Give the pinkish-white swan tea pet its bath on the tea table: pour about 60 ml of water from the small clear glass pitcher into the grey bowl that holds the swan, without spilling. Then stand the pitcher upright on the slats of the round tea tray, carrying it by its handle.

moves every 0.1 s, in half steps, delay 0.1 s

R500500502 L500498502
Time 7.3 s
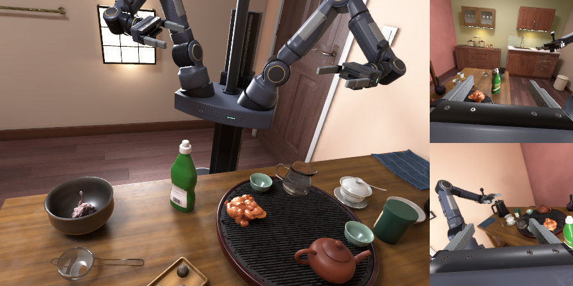C531 R470538477592507461460530413110e444490558 L589548440406507466466501594110e612495513

R504504500500502502500
R511510495503508506500
R523520487507516511500
R534530480512522517500
R539536475513526521500
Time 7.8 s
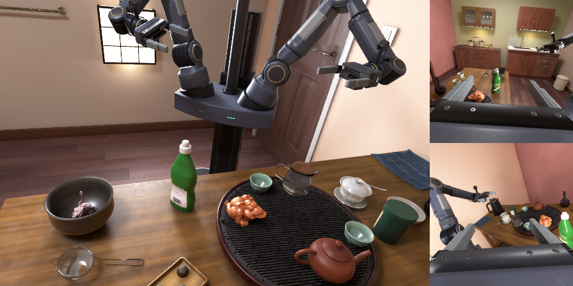C531 R473541475588514454452531418110e445489561 L589547440406507466466501594110e612495513

R541540475515528522500
R541542475517530520500
R541542477517530520500
R543544476516530518500
R543544476516532518500
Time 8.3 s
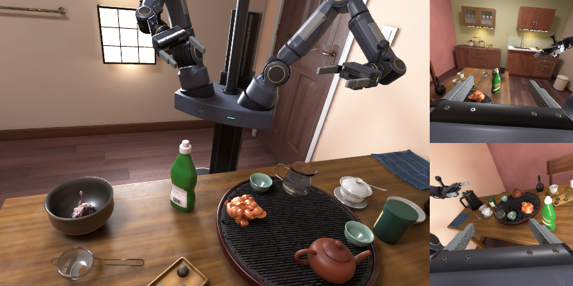C531 R485552467569536437428530438110e450489569 L589547440406507466466501594110e612495513

R545544476516532516500
R548542478514532516500
R540536483512526513500
R527524491507518509500
R518518496507512505500
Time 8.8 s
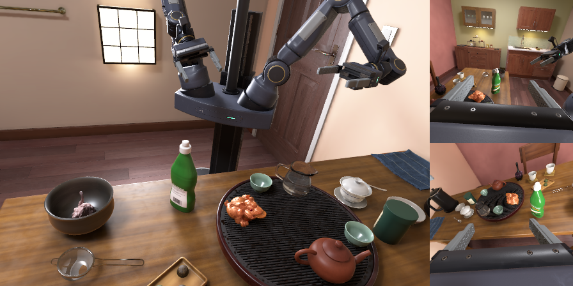C531 R496563462546552428411526462110e448489566 L589548440406507466466501594110e612495513

R516516496505510505500
R517512494504510503500e480504470
R517508494502510502500e476508467
R515510494502512502460
R533520490505516505460
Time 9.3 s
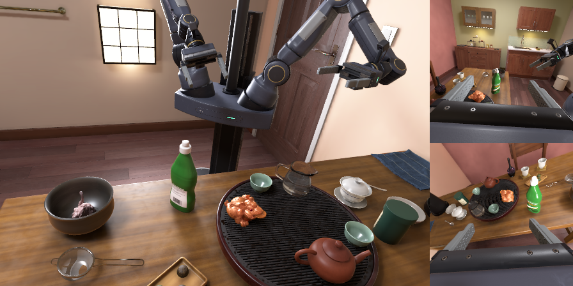C531 R501567460537557426407524472110e445489559 L589548440406507466466501594110e612495513

R554534483507526507460
R568544477507532509500
R573546475505534509460
R577546474503534510460
R576544476501534510460
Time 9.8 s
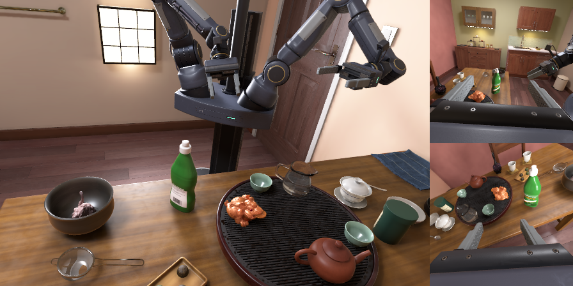C531 R517577454514563424402519497070e444496525 L589548440406507466466501594110e612495513

R578546476499532510460 L499498504
R580546476497530508465
R582546476495530509500
R584546475493528511500
R585548473493526511500
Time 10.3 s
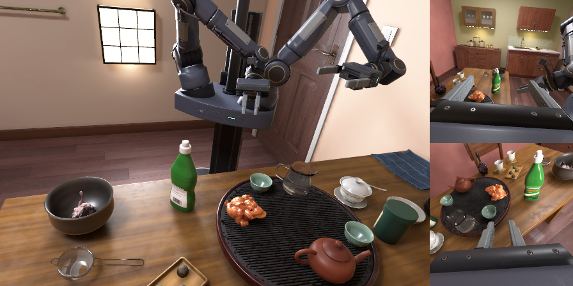C531 R538589447486562423404510525028e477508497 L589548440406507466466501594110e612495513

R583548471495524511500
R581550472495522511500
R583554469495520511500
R574556466495518509500
R560556466495516507500
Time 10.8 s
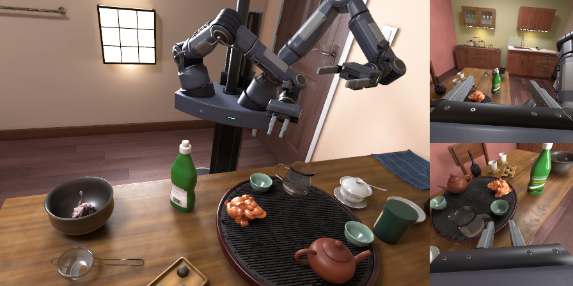C531 R560603439464556426411502545028e511528491 L589548440406507466466501594110e612495513

R536548469497510504500
R515536474498506502500
R500518484498502500500
hold
hold
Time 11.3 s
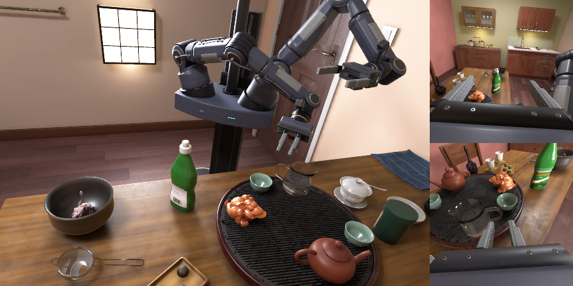C531 R567613432456553428415500552028e526545492 L589548440406507466466501594110e612495513

hold
hold
hold
hold
hold
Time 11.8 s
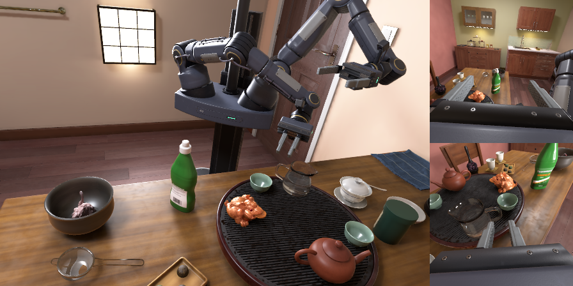C531 R567613432456553427414500552028e525545492 L589548440406507466466501594110e612495513

R499498504
hold
hold
hold
R493504489
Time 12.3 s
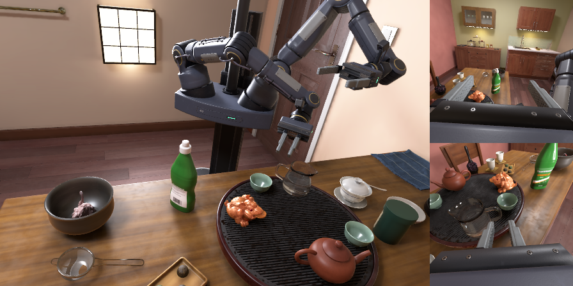C531 R567613433456553427414500552028e525544492 L589548440406507466466501594110e612495513

R485512474
R477522461
R474528453
R474528455500502500500
R475528463
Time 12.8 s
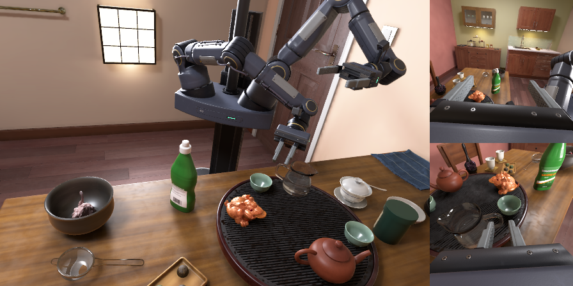C531 R562618424456553428415500552028e523548489 L589548440406507466466501594110e612495513

R481520474
R486512484
R493504493
hold
hold
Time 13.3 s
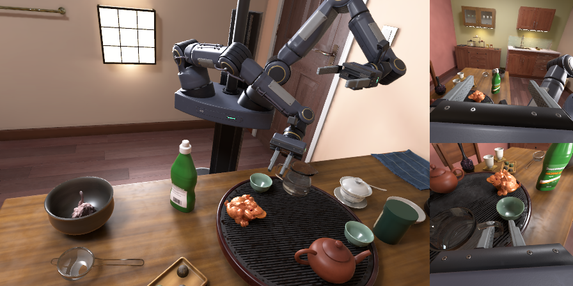C531 R559623418455553428415500553028e522553487 L589548440406507466466501594110e612495513

R498496502500500500472
hold
R498498502
hold
hold
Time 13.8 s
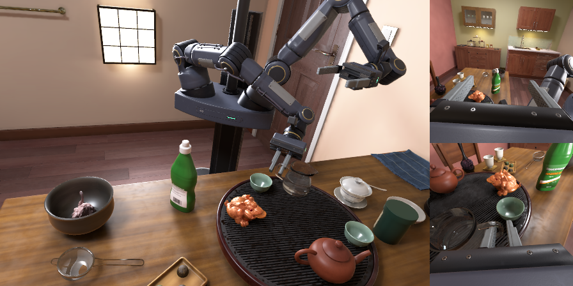C531 R559623418455553428415500553013e522553487 L589548440406507466466501594110e612495513

hold
R500496502
R500490502
R500480502
R498466502
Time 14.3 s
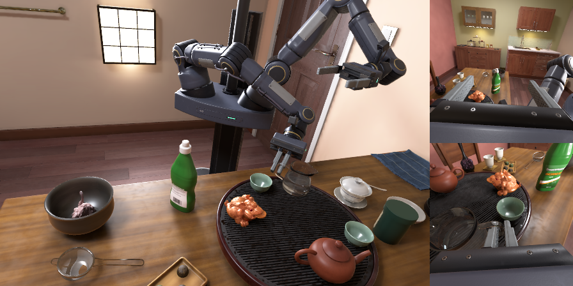C531 R559622418455553428415499553011e522553487 L589548440406507466466501594110e612495513

R498458502
R498450502
R500448502498500498500
R500458504
R498470502
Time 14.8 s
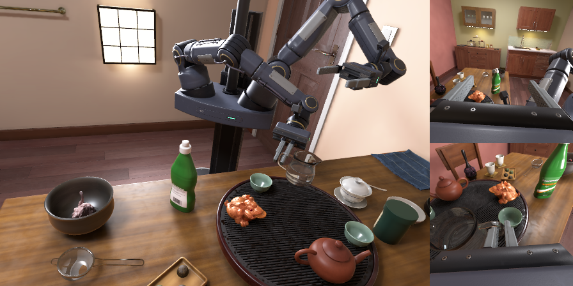C531 R559611418455553428415499552011e520546487 L589548440406507466466501594110e612495513

R498480502
hold
R500498502498500498500
R500498502
R497496504
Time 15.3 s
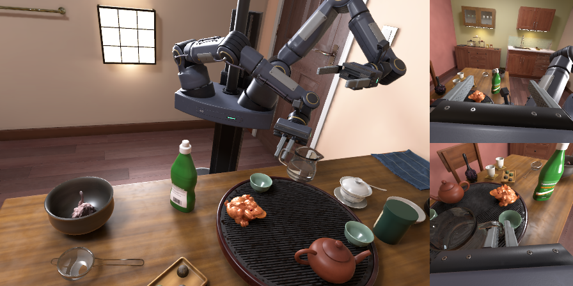C531 R559609418455553428415499552011e519544488 L589548440406507466466501594110e612495513

R485494510498502498500
R470494516
R445494525498504498500
R422494534498506498500
R402494540498508498500
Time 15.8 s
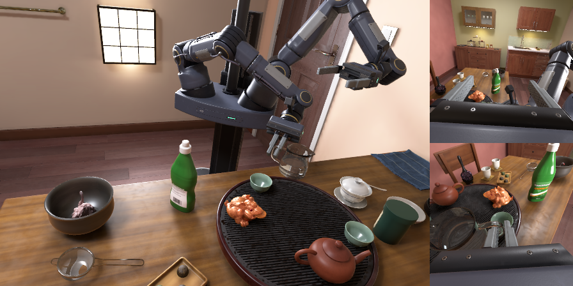C531 R551608422454552428416500554011e515540487 L589548440406507466466501594110e612495513

R395494543498508498500
R390494542498508498500
R386494539500508498500
R383496535500508500500
R383496533500508500500
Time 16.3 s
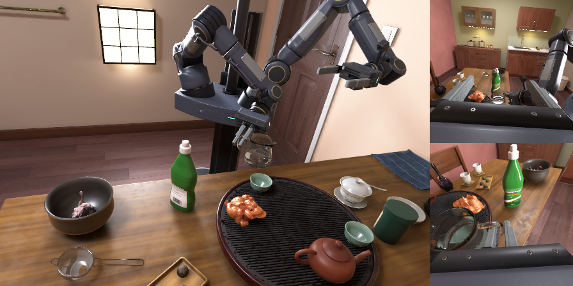C531 R523607431451552431419501559011e496527485 L589548440406507466466501594110e612495513

R383496529500508500500e420472506
R386494522500508498500
R381494517498508498500
R383494513498506498500
R384496507498506500500
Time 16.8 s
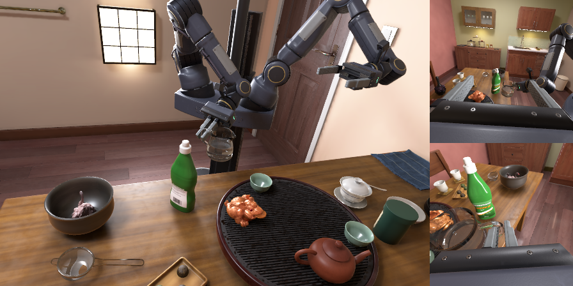C531 R493607437446552434423501563011e476519488 L589548440406507466466501594110e612495513

R387498498500508500500
R386498492500508500500
R385496484498508498500
R386496478498506498500
R394496471498506500500
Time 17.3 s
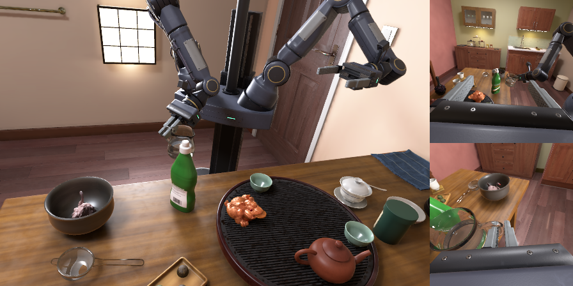C531 R463607434442552437427501568011e457514494 L589548440406507466466501594110e612495513

R395494465500506502500
R394492457502506504500
R397486452505506507500
R397482448507506511500
R404480445512506515500
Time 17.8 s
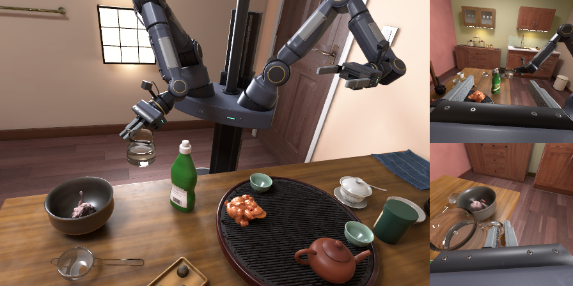C531 R435605423436552443431494572011e445515498 L589548440406507466466501594110e612495513

R408478445514506516500
R412476441516506518500
R422476439516504518500
R430478442516504518500
R441478447516504518500
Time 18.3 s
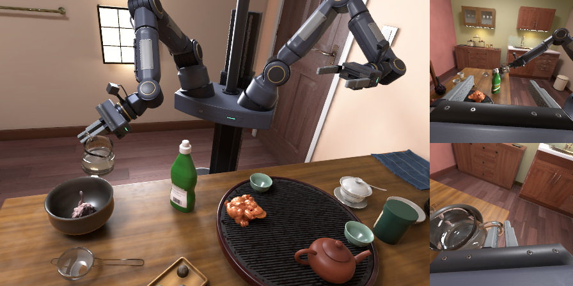C531 R412601407425548455438472573011e443521494 L589548440406507466466501594110e612495513

R450482456516504516500
R461484463514502514500
R475488475509500511500
R486492486505500507500
R493496495502500504500
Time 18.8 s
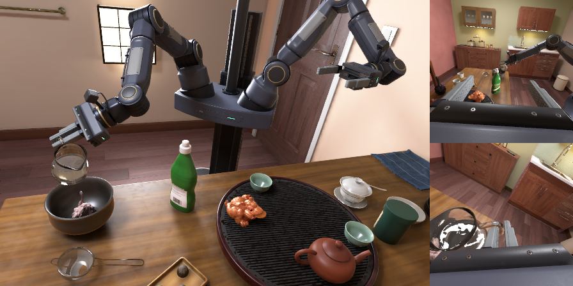C531 R401597397418543463444455570011e445531487 L589548440406507466466501594110e612495513

hold
R500496502
hold
hold
R500498502
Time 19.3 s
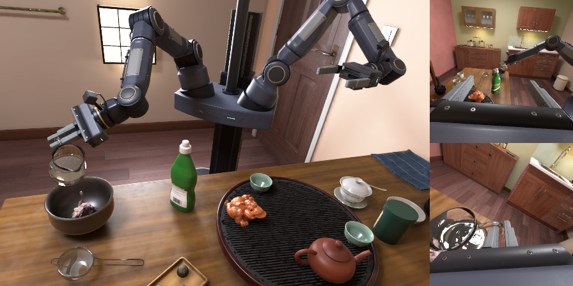C531 R401597397417543463445453569011e446532486 L589548440406507466466501594110e612495513

hold
R500500502
R500498502
hold
hold
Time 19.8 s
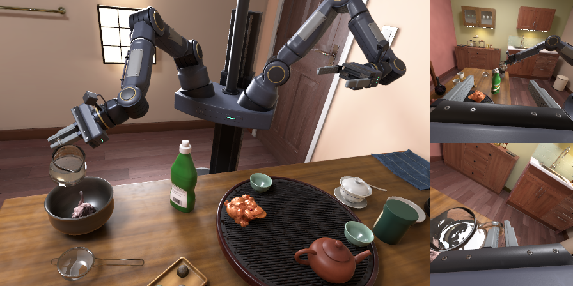C531 R401598396417543463445453569011e446532486 L589548440406507466466501594110e612495513

hold
hold
hold
hold
hold
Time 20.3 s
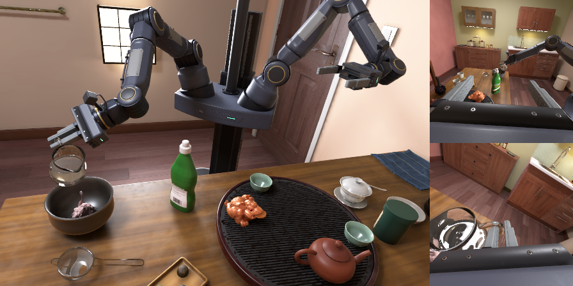C531 R401598396417543463445453569011e446532486 L589548440406507466466501594110e612495513

hold
R500492502502500504500
R500488502505500507500
R502486500509500509500
R504486500511500511500
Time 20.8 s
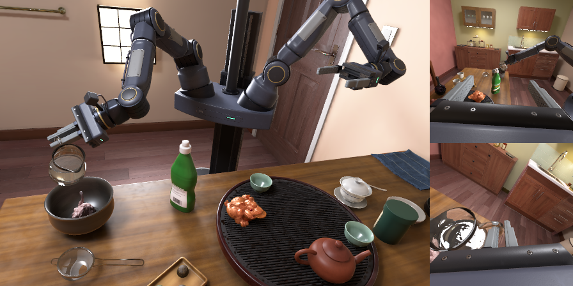C531 R401596396416541465447449568011e446533485 L589548440406507466466501594110e612495513

R506486497514500512500
R506486497514500514500
R506486497514500514500
R506486497514500514500
R506488497512500515500
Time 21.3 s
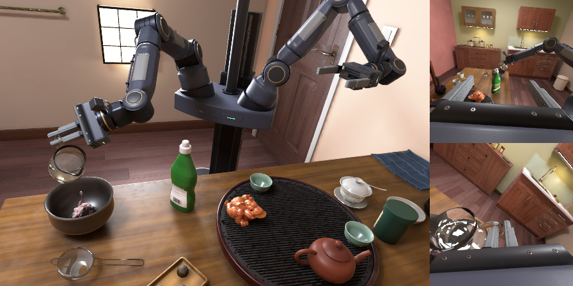C531 R402594395411535470454434559011e451535482 L589548440406507466466501594110e612495513

R505488495512500513500
R505490495511500511500
R506490497509500511500
R506492497509498509500
R504494498507498507500
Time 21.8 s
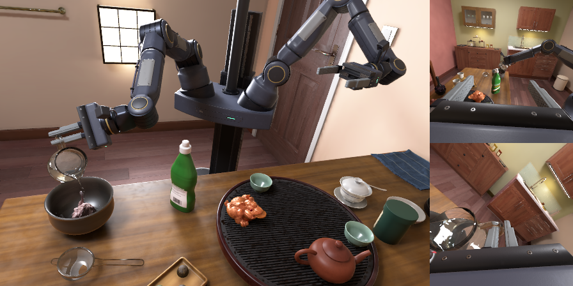C531 R404592394408527473462423551011e455539479 L589548440406507466466501594110e612495513

R502494498505500505500
R502496500505500505500
hold
hold
hold
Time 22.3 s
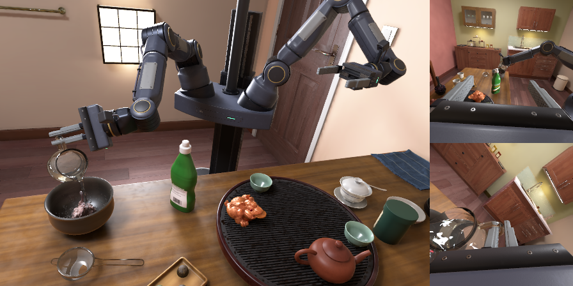C531 R404591393407525474466419547011e456541478 L589548440406507466466501594110e612495513

hold
hold
hold
hold
hold
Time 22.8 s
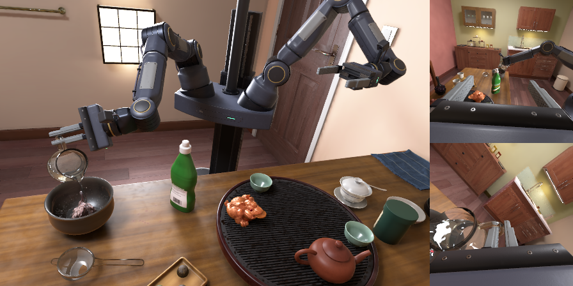C531 R404591393407525474465419547011e456541478 L589548440406507466466501594110e612495513

hold
hold
hold
hold
R497498504496500497500
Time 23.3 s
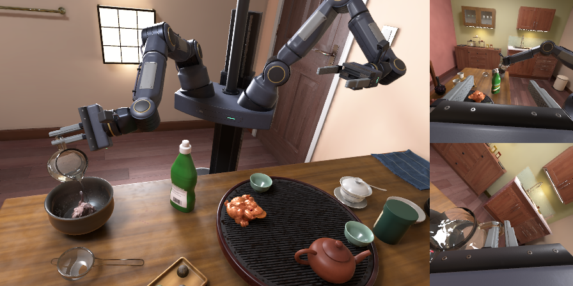C531 R404591393407525474465419548011e456541478 L589548440406507466466501594110e612495513

R495500507491500493500
R491504511484500486500
R490510515479500480500
R486512516477502477500
R488514514475502475500
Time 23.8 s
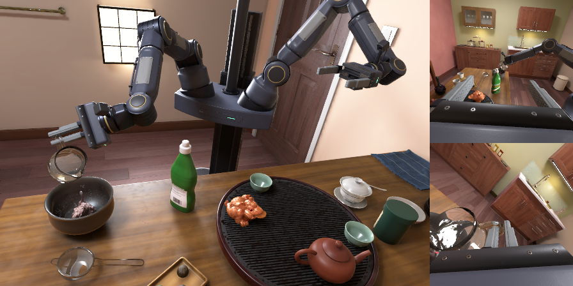C531 R403593395410532471457430557011e453537481 L589548440406507466466501594110e612495513

R489516511473500475500
R493516511475500477500
R497514508481500480500
R497508504486500486500
hold
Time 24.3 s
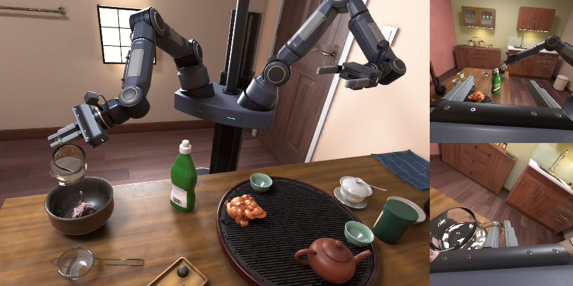C531 R401597397417543464445452569011e446533485 L589548440406507466466501594110e612495513

hold
hold
R500498504
hold
hold
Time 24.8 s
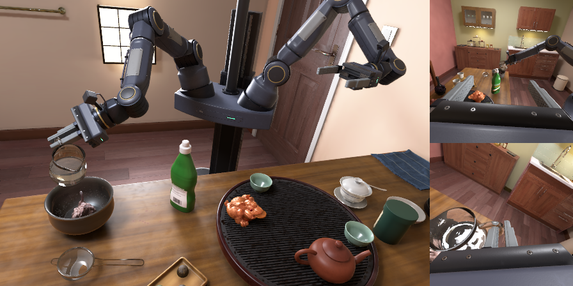C531 R401598397418543463445454569011e445532486 L589548440406507466466501594110e612495513

hold
hold
hold
hold
hold
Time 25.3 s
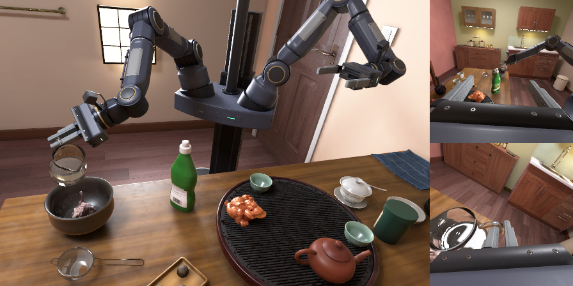C531 R401598397418543463445454569011e445532486 L589548440406507466466501594110e612495513

hold
R509500509493498495500
R519504520489496489500
R533506534484494484500
R544508543482494482500
